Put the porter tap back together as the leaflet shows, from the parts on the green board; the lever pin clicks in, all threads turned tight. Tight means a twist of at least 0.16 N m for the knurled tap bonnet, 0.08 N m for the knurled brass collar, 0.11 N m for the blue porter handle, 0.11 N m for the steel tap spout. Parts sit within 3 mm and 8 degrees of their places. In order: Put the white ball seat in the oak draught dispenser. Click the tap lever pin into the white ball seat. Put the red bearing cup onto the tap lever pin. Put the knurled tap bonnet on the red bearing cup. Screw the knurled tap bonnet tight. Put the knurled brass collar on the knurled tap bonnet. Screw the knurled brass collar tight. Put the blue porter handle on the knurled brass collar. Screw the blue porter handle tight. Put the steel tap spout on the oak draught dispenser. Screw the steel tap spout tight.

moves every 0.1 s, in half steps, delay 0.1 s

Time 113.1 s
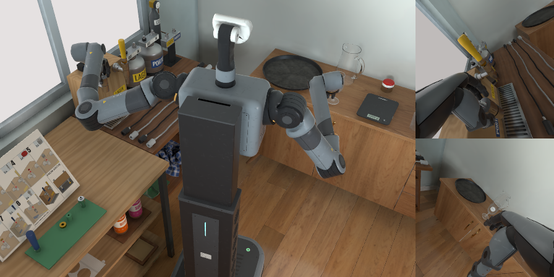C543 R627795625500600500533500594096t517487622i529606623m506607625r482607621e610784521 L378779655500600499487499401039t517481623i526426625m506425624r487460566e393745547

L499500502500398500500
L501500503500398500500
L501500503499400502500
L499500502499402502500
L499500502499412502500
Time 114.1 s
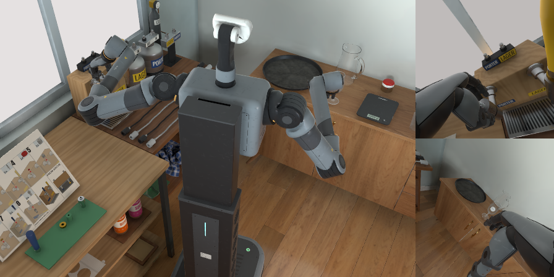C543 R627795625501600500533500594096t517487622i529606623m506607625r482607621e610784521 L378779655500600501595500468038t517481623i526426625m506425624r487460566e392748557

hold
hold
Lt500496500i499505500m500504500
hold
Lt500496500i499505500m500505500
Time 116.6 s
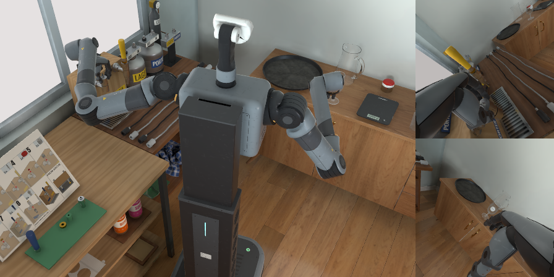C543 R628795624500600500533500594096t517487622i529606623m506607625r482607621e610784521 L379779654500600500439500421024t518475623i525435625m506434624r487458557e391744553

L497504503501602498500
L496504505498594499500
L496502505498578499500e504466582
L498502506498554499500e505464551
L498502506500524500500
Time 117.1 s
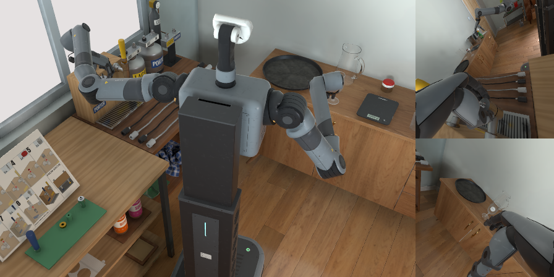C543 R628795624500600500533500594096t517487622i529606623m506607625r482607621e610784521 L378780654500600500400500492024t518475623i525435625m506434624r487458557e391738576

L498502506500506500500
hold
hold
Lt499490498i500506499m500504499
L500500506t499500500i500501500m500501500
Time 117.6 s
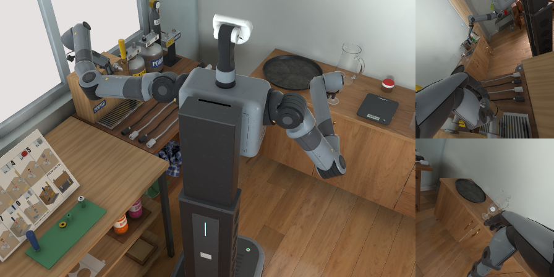C543 R628795624500600500533500594096t517487622i529606623m506607625r482607621e610784521 L378780654500600500400500498024t518475623i525435625m506434624r487458557e391735579

Lt500501500i500499500m500499500
L500502504500496500500t500501500i500499500m500498500
L500500504500472500500t500501500i500498500m500498500
L499500502499446502500t499502500i500498500m500497500
L501500498499422502500t499505500i501492499m500495500r500501504
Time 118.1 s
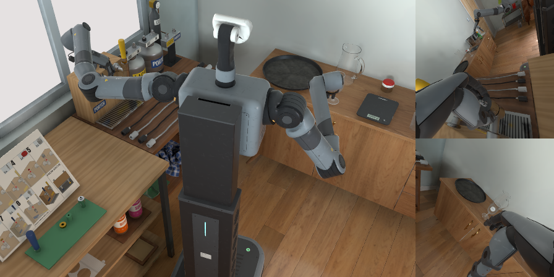C543 R628795625501600500533500594096t517487622i529606623m506607625r482607621e610784521 L378780655500600500401500483031t519479624i525432625m506431625r487458557e390736577

L501500496500406500500t498504500r500501505e496522407
R500500500 L500498496500400500500t499502500i500496500m500497500r500501505
L501498498502400501500t499499500r500501505
L501500503502400501500i500501500r500501505e516528423
R502500501 L503500503502400501500e521542442
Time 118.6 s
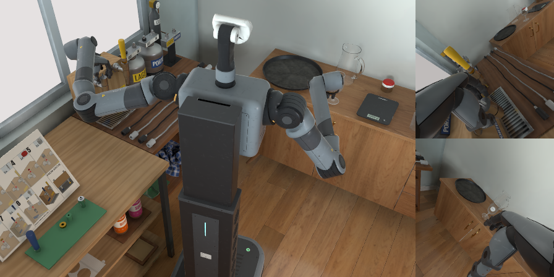C543 R627795625501600500533500594096t517487622i529606623m506607625r482607621e610784521 L378780655499600499451499413039t517482624i526425625m506426625r487460564e390741554

L503500503502400501500e522542457
R500500500 L501500503502398501500
L501500503500398500500
L502502501500400500500
L499502502499400502500
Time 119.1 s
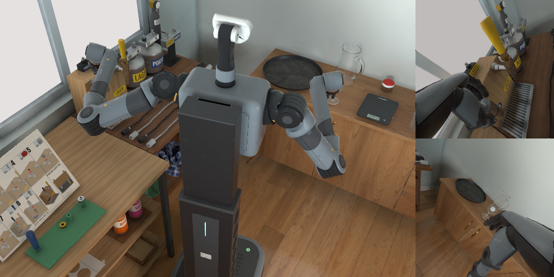C543 R628795625501600500533500594096t517487622i529606623m506607625r482607621e610784521 L378779655501600500543499410038t517481624i526426625m506426625r487460566e394749544

L499502502499402502500
L499500502499414502500e489498558
L500500500499430502500e488484551
L500498500499460502500
hold
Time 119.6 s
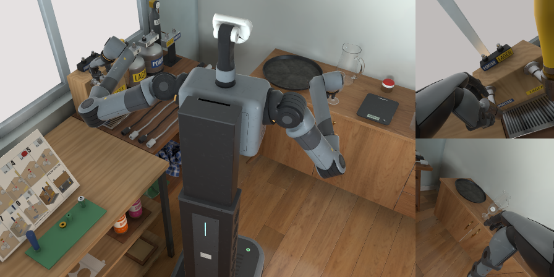C543 R627795625500600500533500594096t517487622i529606623m506607625r482607621e610784521 L378780655500600501594500466038t517481624i526426625m506426625r487460566e392749556

hold
hold
Lt500497500i500503500m500503500
Lt500494500i500505500m500505500
Li500505500m500505500
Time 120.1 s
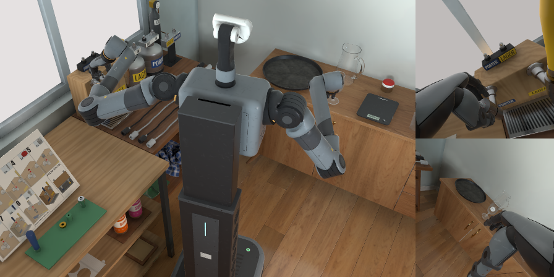C543 R627795625501600500533500594096t517487622i529606623m506607625r482607621e610784521 L378779655500600500595500467035t517479624i526428625m506428625r487460566e392749557

Lt500495500i500505500m500505500
Lt500501500i500505500m500505500
Li500505500m500501500
Li499505500
Lt500494499i500501500m500503499
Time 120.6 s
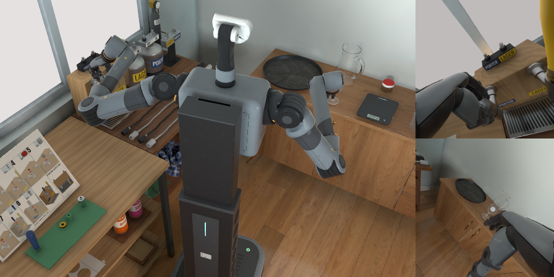C543 R627795625501600500533500594096t517487622i529606623m506607625r482607621e610784521 L378779655500600500595500467028t517478624i525435625m506432625r487460566e392749557

Lt501486497i500504499m500507498r500500498
Lt501483496i500506498m500508497r500500497
L501502498500504500500r500500497
L500502500500526500500i499507498m500509497r500500497
L501502498498554499500r500500497
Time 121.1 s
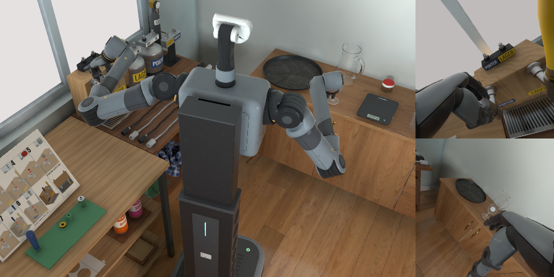C543 R628795625500600500533500594096t517487622i529606623m506607625r482607621e610784521 L378780655500600500593500464025t517475623i525435625m506433625r487460563e392749557

L501502498498578499500t501484497r500500497e506496443
L501504498500594500500t501482496i499508498m500509497r500500497
L499504497501600498500t502480495i499509497m500510497
L499504497501600498500t502479494i499510497m500511496r500499498
L497504497500600500500r500499498
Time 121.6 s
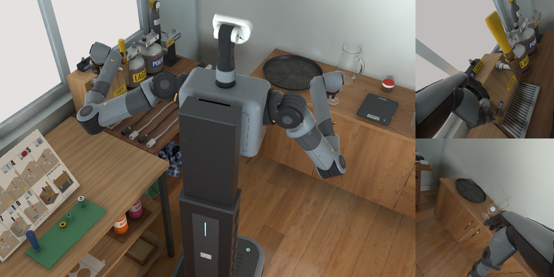C543 R628795625500600500533500594096t517487622i529606623m506607625r482607621e610784521 L379780655500600499530499405024t517475624i525435625m506433625r487459559e394747543

L497504497500602500500
L496504499501602498500
L496504500501602498500t501480494r500499499
L496504500499602497500
L497504501498602499500
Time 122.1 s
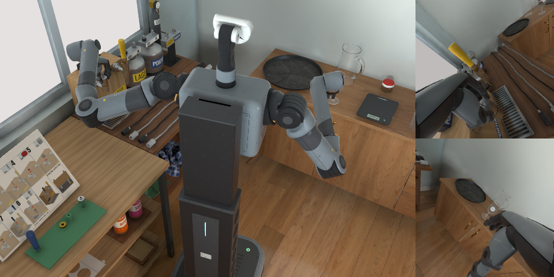C543 R628795624500600500533500594096t517487622i529606623m506607625r482607621e610784521 L379780654499600500447500415024t518475624i525435625m506434625r487458557e392745551

L497504501500602500500
L497504503499598497500
L497504503498586499500
L497502503500570500500e504460563
L497502503500540500500t499480495m500510497r500499500
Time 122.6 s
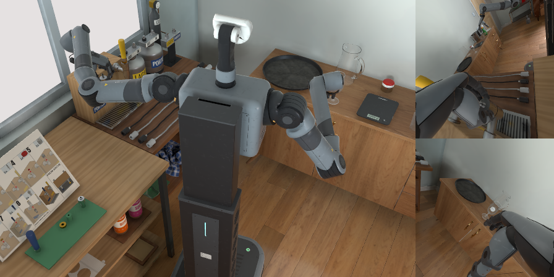C543 R628795625500600500533500594096t517487622i529606623m506607625r482607621e610784521 L378780654500600501401500486024t518475623i525435625m506434624r487458557e391739574

hold
hold
hold
L499502504t500485496i499508498m500508497
Lt500495499i500503499m500503499
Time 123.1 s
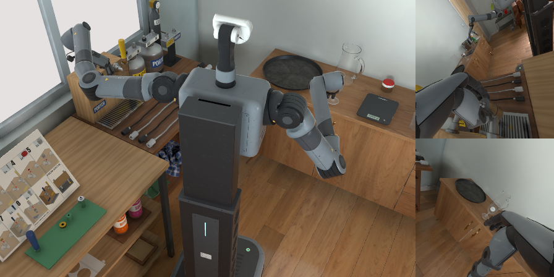C543 R628795624500600500533500594096t517487622i529606623m506607625r482607621e610784521 L378780654500600501400500497024t517475624i525435625m506433625r486457557e391736579

Lt500501500i500499500m500499500e499492504
L499502504498496499500t500501500i500499500m500499500e498482499
L499502504500474500500t500502500i500498500m500498500e493486478
L499500502499446502500t500502500i500498500m500498500
L501500498499422502500t500505500i501494500m500494500r500501501
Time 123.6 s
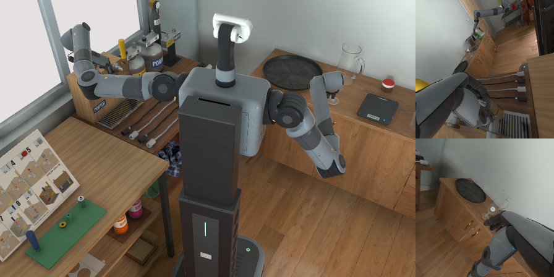C543 R628795625500600500533500594096t517487622i529606623m506607625r482607621e610784521 L378780655500600500401500484030t517478624i525432625m506431625r486457557e390733577

L501500498500406500500t500505500i501493500r500501505
L501498498502400501500i500495500r500501505
L500498500502400501500t499500500i500499500r500501505e510532408
L502498501502400501500r500501505e519550424
L501500503502400501500t500498500r500501504e525560443
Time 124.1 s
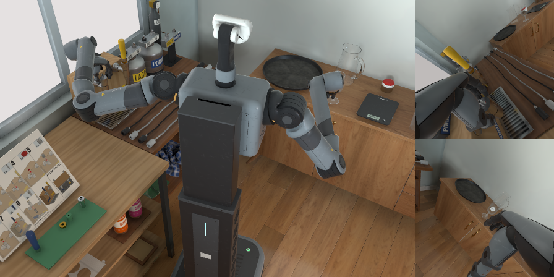C543 R627795625500600500533500594096t517487622i529606623m506607625r482607621e610784521 L378780654500600499451499413040t517482624i526426625m506426625r487459563e390740553

L501500503502398501500r500501503e522542457
L501500503500398500500
L502500501500400500500
L502502501499400502500
L501502503501400503500
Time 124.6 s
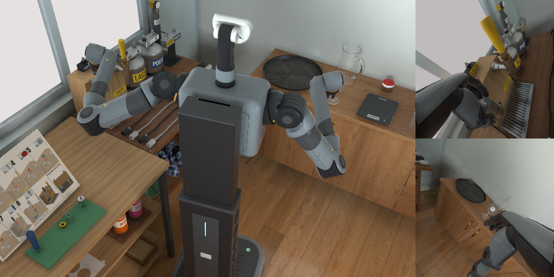C543 R628795625501600500533500594096t517487622i529606623m506607625r482607621e610784521 L378780654501600499552499414038t517481624i526426625m506426625r487460566e394749544

L499502504501402503500
L499500502499414502500e489496560
L500500500497430501500e486482555
L498500499497460501500
hold
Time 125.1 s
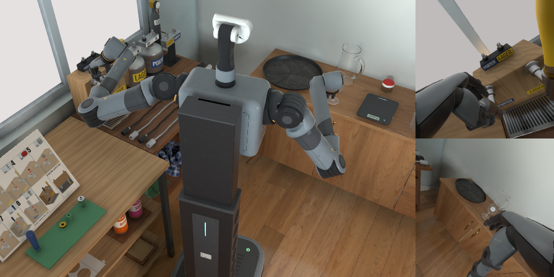C543 R628795625501600500533500594096t517487622i529606623m506607625r482607621e610784521 L378780655500600501594500466038t517481624i526426625m506426625r487460566e392749555

hold
hold
Lt500497500i500504500m500504500
Lt500495500i499506500m500506500
Lt500495500i499506500m500506500
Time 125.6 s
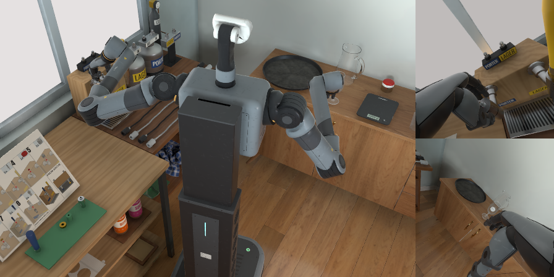C543 R627795625500600500533500594096t517487622i529606623m506607625r482607621e610784521 L378780655500600500595500468035t517479624i526428625m506428625r487460566e392748557

Lt500500499i499507500m500506500
Lt500501500i499507500m500506500
Li500502500m500506500
Lt500494500i500503499m500502499
Lt501485497i500506498m500504497r500500498
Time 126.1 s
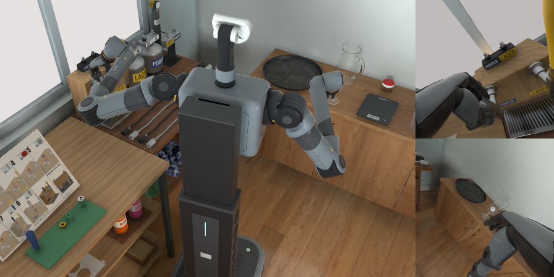C543 R627795625501600500533500594096t517487622i529606623m506607625r482607621e610784521 L378780655500600500595500468028t517479624i525435625m506435626r487460566e392748557

Lt502480495i499509497m500506496r500500497
Lt502485496i499508497m500506497r500500497
L500498500500504500500t502485497i499510498m500508498r500500497
L500500500500526500500r500500497
L502500501500554500500r500500497e504498455
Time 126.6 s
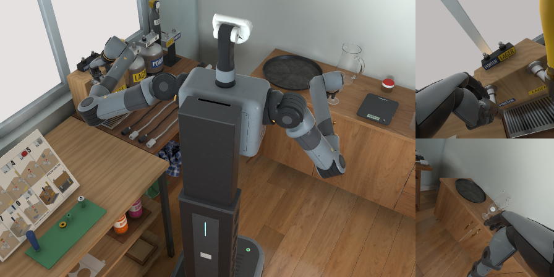C543 R627795625501600500533500594096t517487622i529606623m506607625r482607621e610784521 L378780655500600500591500460025t517477624i525436625m506435625r487460562e392749555

L503502499500578500500
L503502499501594498500t501482496i499510497m500508497r500499497
L503502499501600498500t501481495i499511496m500509496e506488453
L501504498500600500500t501479494i499512496m500510496r500499498
L501502498500600500500r500499498
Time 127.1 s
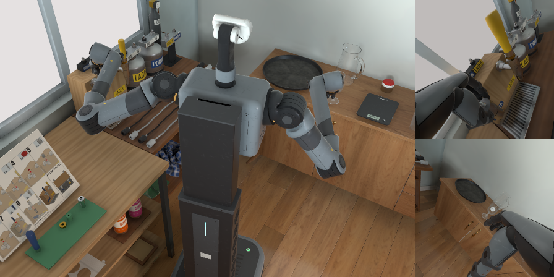C543 R627795625500600500533500594096t517487622i529606623m506607625r482607621e610784521 L378780655500600500538500408024t517476624i525435625m506436625r487459558e394747544

L501502498501600498500r500499499
L500504500501602498500r500499499
L500504500499602497500
L500502500498602499500
L500504500498602499500
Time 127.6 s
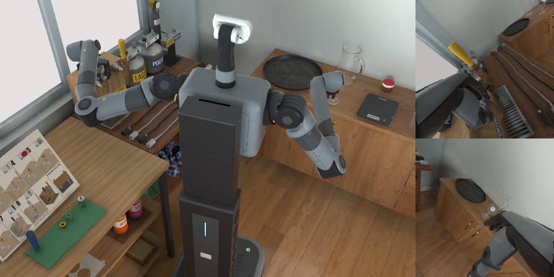C543 R628795624500600500533500594096t517487622i529606623m506607625r482607621e610784521 L378780655500600500447500415024t517476624i525435625m506436625r486458556e391744551

L500504500499602497500
L498502499499600497500
L497502501498586499500
L497502501498568499500e505464568
L497502501500540500500
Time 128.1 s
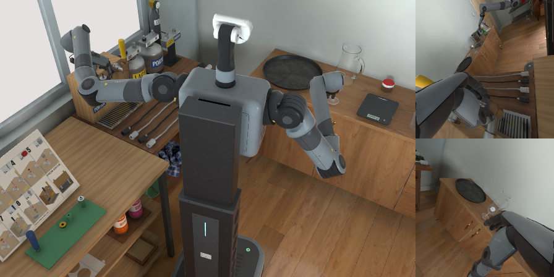C543 R628795625500600500533500594096t517487622i529606623m506607625r482607621e610784521 L378780654500600500401500486024t517476624i525435625m506436625r486458556e390739574

hold
hold
L499500502t500484496i499509497m500507497
L499500502497500501500t500495499i500503499m500502499
Lt500501500i500499500m500499500
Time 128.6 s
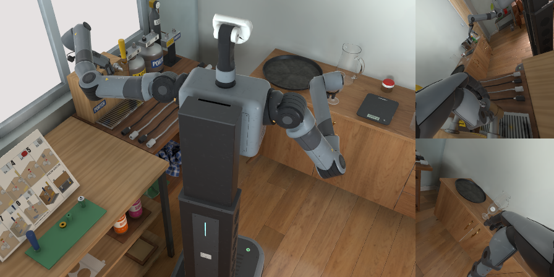C543 R628795625500600500533500594096t517487622i529606623m506607625r482607621e610784521 L378780654500600501400500498024t517476624i525435625m506435625r486458556e391736579

L499500502500496500500t500501500i500499500m500499500
L499500502500472500500t500502500i500499500m500499500
L500500500500444500500t500502500i500498500m500498500
L501500498498422499500t500505500i501494500m500493500r500501502e493514421
L501500498500406500500t500506500i501492500m500492500r500501505
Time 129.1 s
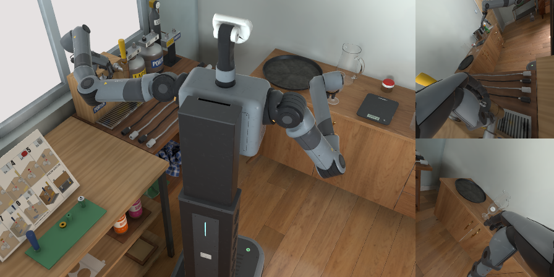C543 R628795625500600500533500594096t517487622i529606623m506607625r482607621e610784521 L378780655500600500405500469031t517480624i525432625m506433625r486458556e390738573

L501498498500400500500t499503500i501495500r500501505
L500498500500398500500t499499500m500498500r500501506
L500500500500400500500t500497500r500501505e516528423
L502500501502400501500t500497500r500501504e524550441
L501500503502398501500e522544457
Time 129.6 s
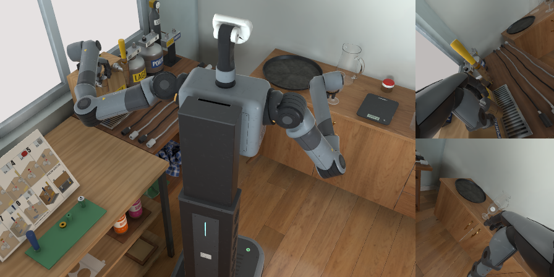C543 R628795625500600500533500594096t517487622i529606623m506607625r482607621e610784521 L378780655500600499469499405040t517482624i526425625m506426625r487460565e391743550

L501500503501398503500r500500501
L501500503499400502500
L501500503500400500500
L501502503499398502500
L499502502499398502500
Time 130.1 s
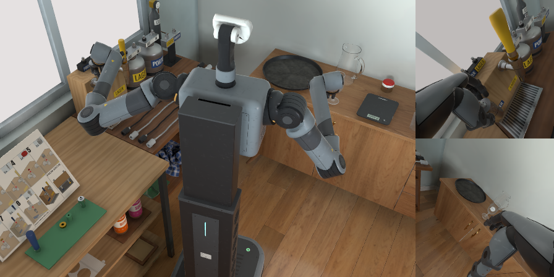C543 R628795625500600500533500594096t517487622i529606623m506607625r482607621e610784521 L378780655501600500560499420038t517481624i526425625m506426625r487460566e394749545

L499500502499398502500e487492570
L500500500499400502500e487484581
L500500500497414501500e493488578
L500498500497432501500e492472563
L498498499497460501500
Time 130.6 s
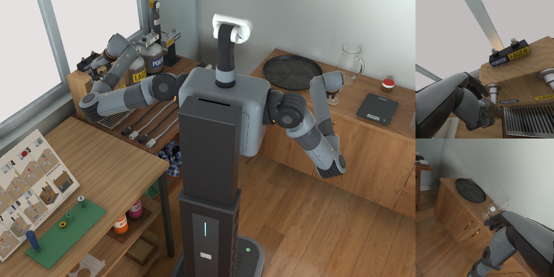C543 R628795625501600500533500594096t517487622i529606623m506607625r482607621e610784521 L378780655501600501600499495038t517480624i526425625m506426625r487460566e392749562

L499498497497486501500
hold
hold
Lt500497500i500505500m500503500
Lt500495500i499507500m500506500
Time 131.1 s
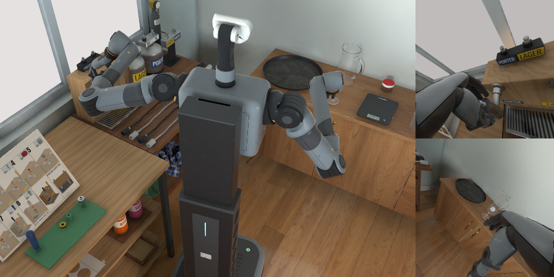C543 R628795625500600500533500594096t517487622i529606623m506607625r482607621e610784521 L378780655500600500600500507038t517480624i526426625m506426625r487460566e391746567

Lt500495500i499508500
Lt500495500i499508499m500506500
Lt500501500i499508499m500506500
Lt500493499i500506499m500504499
Lt502477493i499512496m500509495r500500498
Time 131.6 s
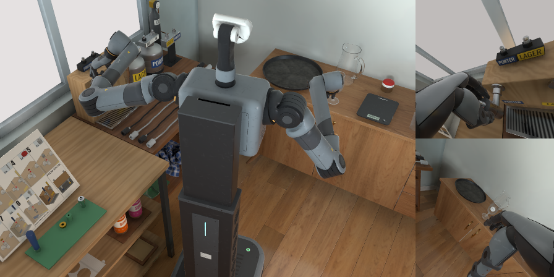C543 R627795625501600500533500594096t517487622i529606623m506607625r482607621e610784521 L378780655500600500600500507027t517477624i525435625m506433626r487460566e391746567

Lt504463485i499518493m500515492r500500497
L502500501500504500500t505459482i498521491m500518491r500500497
L500500500500528500500t504467488i499518494m500515494r500500497
L500500500500554500500t504473491i499516495m500513495r500500497e496492447
L500502500500578500500r500500497
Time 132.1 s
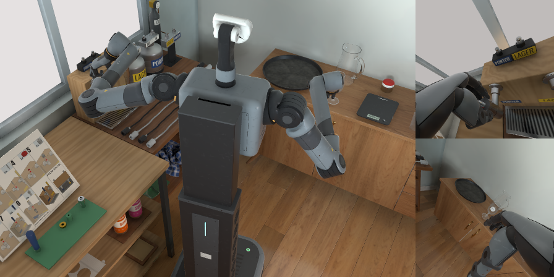C543 R628795625500600500533500594096t517487622i529606623m506607625r482607621e610784521 L378780655500600500600500492023t516474623i525435625m506434624r487460562e391746565

L500502500500594500500t505470489r500500497
L500502500501598498500t505466487i499518494m500515494
L500502500501600498500t505463484i498521492m500517492r500499498e518524439
L498502499502600501500t505461483m500518492r500499498
L498502499502600501500
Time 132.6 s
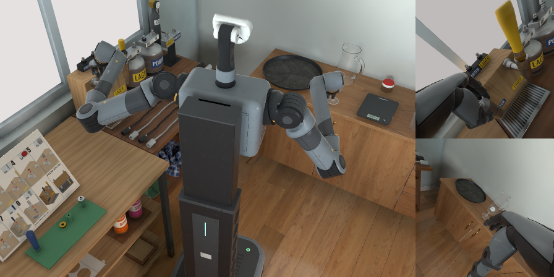C543 R628795625500600500533500594096t517487622i529606623m506607625r482607621e610784521 L379780655500600499556499417023t517474623i525435625m506434624r487459558e393747546

L497502501501600498500r500499499
L497504501501600498500
L497504501500600500500
L499504502498602499500
L499504504499602497500
